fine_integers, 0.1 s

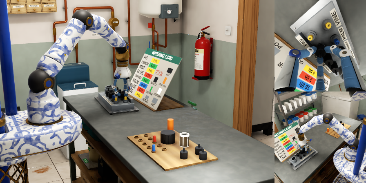R 524 239 76, 0 1 -100, -36 93 1, 22, tips 0 -19 145, 18 11 145, -15 8 146. Base. Camera -233 -1672 620, 39 89 -25, 91 -41 -2
52435,23949,7552,-5825,30826,160,2219,0,-1911,14548,1793,1102,14503,-1489,845,14551,0,0,0

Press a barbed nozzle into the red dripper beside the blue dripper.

52374,23886,6432,-5828,30861,136,713,0,-355,13780,-217,-74,13365,358,-312,13457,11,1,-1
